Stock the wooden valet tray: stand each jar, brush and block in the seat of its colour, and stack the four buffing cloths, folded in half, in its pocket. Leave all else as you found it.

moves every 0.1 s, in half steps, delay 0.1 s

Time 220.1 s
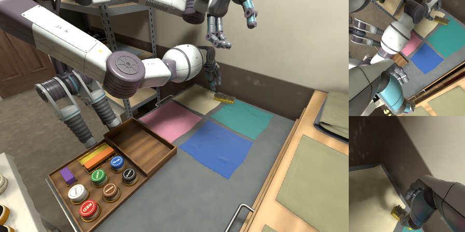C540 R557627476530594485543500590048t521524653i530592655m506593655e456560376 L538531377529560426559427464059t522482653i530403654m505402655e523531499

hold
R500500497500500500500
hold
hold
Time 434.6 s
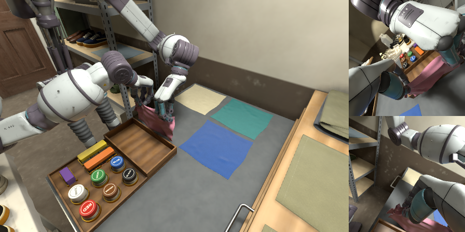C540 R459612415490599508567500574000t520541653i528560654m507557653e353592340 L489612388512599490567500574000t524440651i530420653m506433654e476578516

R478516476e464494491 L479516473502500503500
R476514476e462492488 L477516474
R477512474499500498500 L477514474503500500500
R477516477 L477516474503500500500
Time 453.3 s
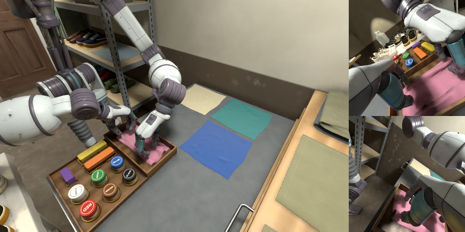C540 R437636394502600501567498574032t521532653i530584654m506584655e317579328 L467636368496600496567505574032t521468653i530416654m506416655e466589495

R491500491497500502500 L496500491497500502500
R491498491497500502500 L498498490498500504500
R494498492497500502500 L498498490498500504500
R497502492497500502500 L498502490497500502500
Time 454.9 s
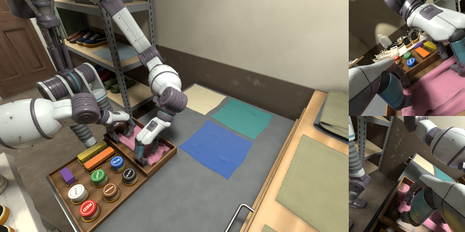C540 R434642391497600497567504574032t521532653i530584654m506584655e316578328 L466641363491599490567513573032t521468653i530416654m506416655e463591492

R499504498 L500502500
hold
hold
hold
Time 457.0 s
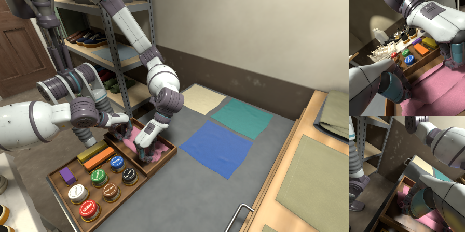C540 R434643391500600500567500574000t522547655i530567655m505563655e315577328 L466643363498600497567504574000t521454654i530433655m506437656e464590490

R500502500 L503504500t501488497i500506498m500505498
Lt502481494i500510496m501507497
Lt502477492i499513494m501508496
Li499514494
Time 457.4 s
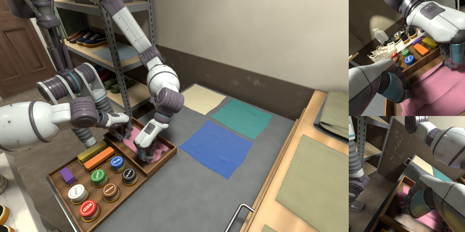C540 R434643390500600500567500574000t522547654i530567655m505562655e315577327 L466643363497600497567504574000t522453654i530434655m505439655e464590490

hold
hold
R501498502 L501498502
R501492502 L501492502
R503480505501500502500 L500478500500500497500
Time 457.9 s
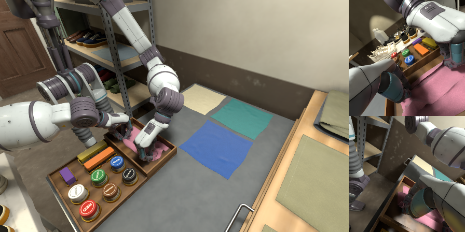C540 R434643391500600500567500574000t522547654i530567655m505562655e315577327 L466643364497600497567504574000t522452654i530434655m506440654e464590490

R507468507 L498466501501500494500
R509458509502500503500 L498456504500502493500
R510454510503500505500 L501454504500502493500
R511452512503500505500 L505450507498500494500
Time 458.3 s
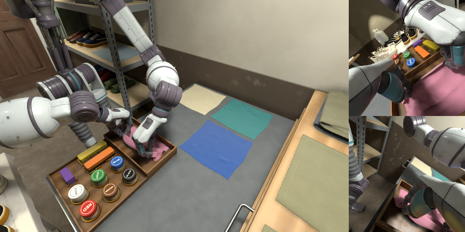C540 R435636392498600501567500574000t522547654i530567655m505562655e317577327 L466636364501600497567501574000t522452654i530434655m506440654e466589491

R514452512503500505500 L506450508497500495500
R512452514505500504500 L508452514497500495500
R514450512505500504500 L510452515497500495500
R512452511505500507500 L510454515497500495500
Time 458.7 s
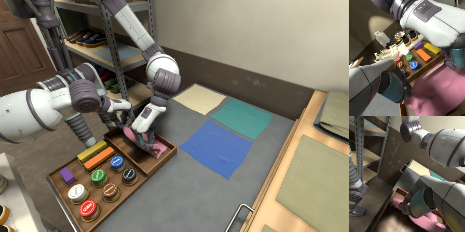C540 R438626394496600504567500574000t522547654i530567655m505562655e321578325 L468626366506600495567500574000t522452654i530434655m506440654e469587494

R515452511505500507500 L510454515494500495500
R518456515503500505500 L515456519494500495500
R520458522505500504500 L520460522495500496500
R524464527503500505500 L524466527498500497500
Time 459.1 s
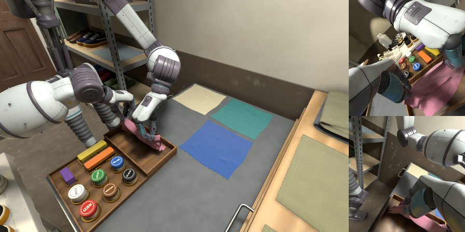C540 R441617397492599507567500574000t522547654i530567655m505562655e328579324 L470616369510599491567500574000t522452654i530434655m506440654e471585498

R529472531e547524521 L527474532498500497500
R531480534502500503500 L531480534498500497500
R534486538 L534486538498500497500
R534492538 L534494538e504490537
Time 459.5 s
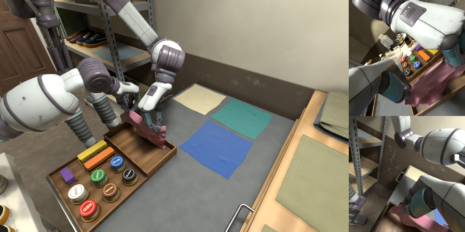C540 R446611404490599509567500574000t522547654i530567655m505562655e337583328 L476611376512599489567500574000t522452654i530434655m506440654e474582504

R535496539 L535500539e504492537
R534502538 L536504538
R534510538 L534510538500500500500
R534514535 L534514535
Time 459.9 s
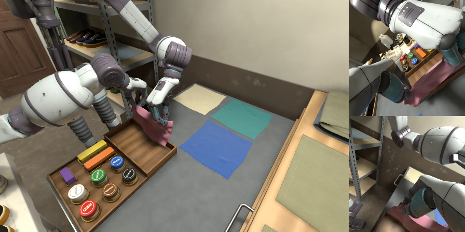C540 R453611411489599509567501574000t522547654i530567655m505562655e347588333 L483611383512599489567500574000t522452654i530434655m506440654e475580512

R532520536 L531522534
R527528532 L527532532
R526532531499500498500 L528536529501500502500
R524536527498500497500 L527536528502500503500
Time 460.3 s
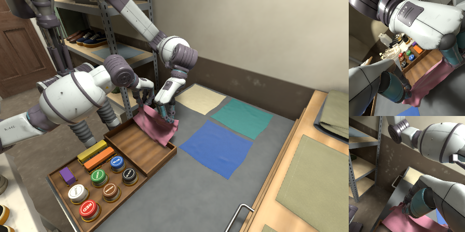C540 R459615418489599509567501574000t522547654i530567655m505562655e354591339 L489616390512599489567500574000t522452654i530434655m506440654e475578518

R524536527498500497500 L526534526504500502500
R524536527497500495500 L527534528505500504500
R523534530497500495500 L527536528505500504500
R523534530497500495500 L528534529503500505500
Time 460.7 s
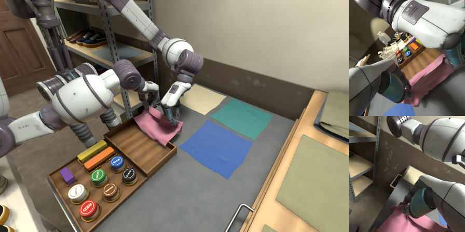C540 R464623424492599507567501574000t522547654i530567655m505562655e358594344 L494623395510599491567500574000t522452654i530434655m506440654e475577521

R526532531497500495500 L527534528505500507500
R526534531495500493500 L529532528506500505500
R526534531495500493500 L528534527506500505500
R523534530497500495500e508512536 L529534528506500505500
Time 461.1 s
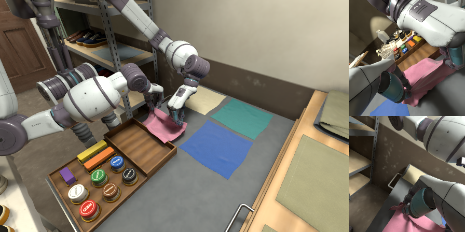C540 R470629430495600504567501574000t522547654i530567655m505562655e361596350 L500630401506600495567500574000t522452654i530434655m506440654e475576523

R525534532497500495500e511512536 L527534528506500505500
R526532531495500493500 L528532529505500504500
R523534530 L525534529505500504500
R521530527497500495500 L526530526505500504500
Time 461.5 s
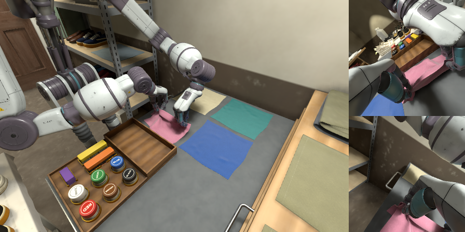C540 R475636436498600501567501575000t522547654i530567655m505562655e364598357 L505637407502600498567500574000t522452654i530434655m506440654e476575523

R519526523 L522526521
R514520517 L513520515501500502500
R509512509 L507512510501500502500
R503504505 L503506505
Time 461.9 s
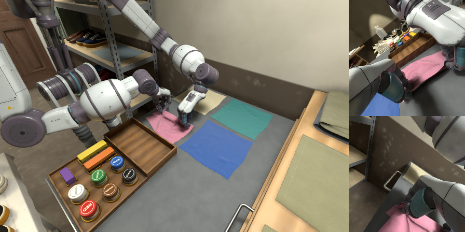C540 R479641440499600500567501574000t522547654i530567655m505562655e367599361 L509641411500600500567500574000t522452654i530434655m506440654e477575524

hold
hold
R500500500499500498500
hold
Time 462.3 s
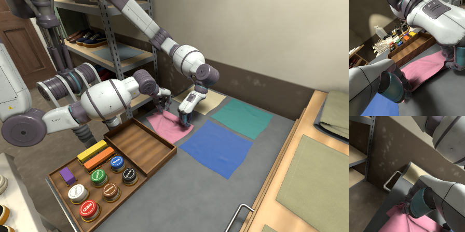C540 R479641440500600500567500574000t522547654i530567655m505562655e367599362 L509642411500600500567500574000t522452654i530434655m506440654e477575523

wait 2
Rt501520493i500489495m501496497 Lt502483494i499511496m500502498
Rt500503497i500503499m500510499 Lt500499498i500497499m500489501
Rt500483500i500519500m500519500 Lt500517500i500482500m500471503
Rt500479500i499523500m501521500 Lt500523500i500477500m500468503
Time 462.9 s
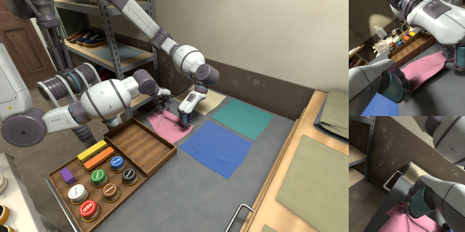C540 R479641440500600499567500574000t522548654i530568655m505564655e367599362 L509642411500600500567500574000t521452653i529433655m505438654e477575523

Rt500476500i500520500m501514499 Lt500523501i500480500m500480500
Rt500488499m500513499 Lt500511500i500489500m500493498
Ri500503499m500508500 Li500496500
Rt500499500
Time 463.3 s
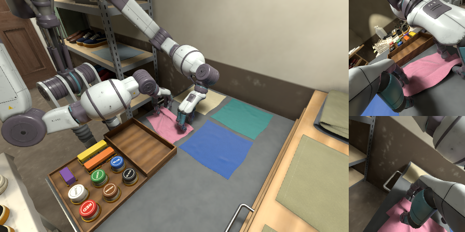C540 R479641440500600499567500574043t522525653i530591655m506586654e367599362 L509642411500600500567500574045t521475654i530410655m505409655e477575523

hold
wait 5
L500498500
R501498502 L501496502
R502496503 L504492502
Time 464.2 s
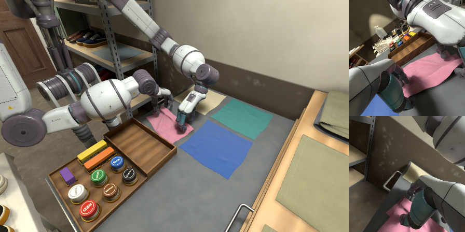C540 R479641440500600499567500574047t522524653i530592654m506591654e367599362 L509642411500600500567500574046t522475653i530409655m505409655e477575523

R502492503 L504488502
R503490505502502499500 L502482503500502500500
R506486505502504499500 L502480503502504499500
R507486507502504499500 L502476503502506499500
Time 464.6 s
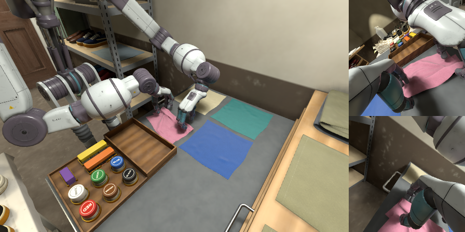C540 R479640441500600500567500574047t522524653i530592654m506591654e367599362 L510639412500600500568500574046t522475653i530409655m505409655e477574524

R507484507502504499500 L502476503502506499500
R507484507502506499500 L500478500502506499500
R507484507502506499500 L494484495504508495500
R506486505504508495500 L486490488505510494500
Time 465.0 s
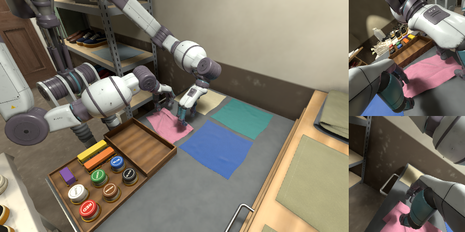C540 R481637442501600501569498572047t522524653i530592654m506591654e368600364 L510635412501600501571498571046t522475653i530409655m505409655e479572524

R504486502507510493500 L483496483505512494500
R499492498509512491500 L483500483507510495500
R495496493509512489500 L482502485505510494500
R494502495508510490500 L486502488504508495500
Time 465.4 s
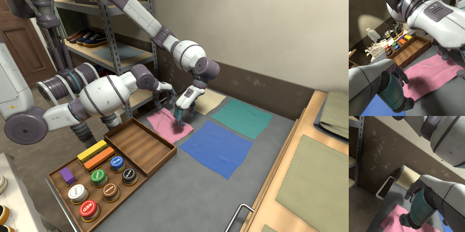C540 R482634443505600505574493567047t522524653i530592654m506591654e365601366 L507634410505600505575493565046t522475653i530409655m505409655e481572521

R495502493504508492500 L490502492
R498502497502504496500 L495500496502502499500
R499502498502502499500
hold
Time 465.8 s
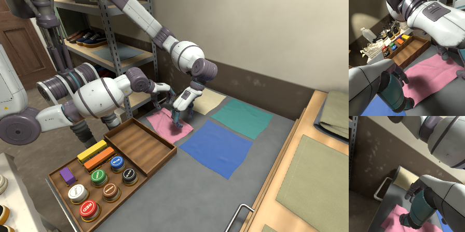C540 R481634442511599508577486562047t522524653i530592654m506591654e358602366 L505634408508599506578490562046t522475653i530409655m505409655e481572519

hold
L500502500
R500504500 L500504500
R500508500 L500508500
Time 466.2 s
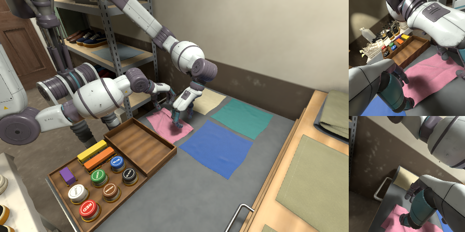C540 R481634442511599509577486562047t522524653i530592654m506591654e358602366 L505634408508599507578489562046t522475653i530409655m505409655e481572519

R500510500 L499512498500498500500
R500510500 L499514498
R500512500 L499512498
R500512500 L500512500
